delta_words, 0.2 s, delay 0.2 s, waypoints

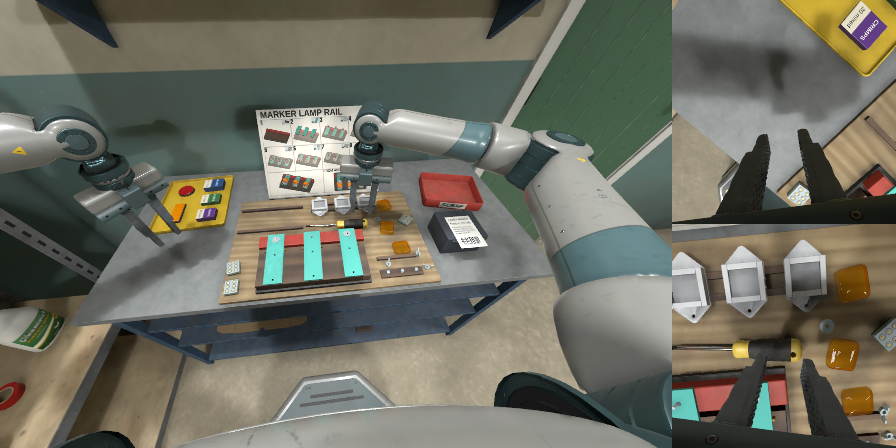R 78 480 480, 0 100 0, 99 0 -13, 40. L -416 433 340, 0 100 0, 53 0 85, 33. Base. Camera 581, 0 76 66, 100 0 0

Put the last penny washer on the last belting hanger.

R right 38 down 1 away 21 ccw 9 close 3 L right 0 tipaway 0 B500500500
